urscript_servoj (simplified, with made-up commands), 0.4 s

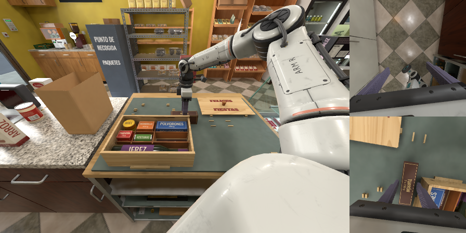R joints -49 136 19 77 -49 64 134, 511 -440 76, 0 0 -100, -77 64 0, 62. L joints 116 118 -99 132 -89 108 -104, 217 466 94, 0 0 -100, 87 -50 0, 128. Torso joints 371. Base. Head -40 38. Camera 136 -55 473, 60 -51 -62, -64 -77 0
right: servoj([-0.8485, 2.3822, 0.3396, 1.3408, -0.8490, 1.1240, 2.3461])
right: rq_move(132)
left: servoj([2.0211, 2.0548, -1.7250, 2.3120, -1.5531, 1.8909, -1.8152])
left: rq_move(0)
set_torso([0.371])
set_base([0.000, 0.000, 0.0000])
set_head([-0.6975, 0.6645])

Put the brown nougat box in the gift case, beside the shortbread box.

right: servoj([-0.8490, 2.3820, 0.3393, 1.3412, -0.8492, 1.1229, 2.3463])
right: rq_move(178)
set_base([0.000, 0.000, 0.0001])
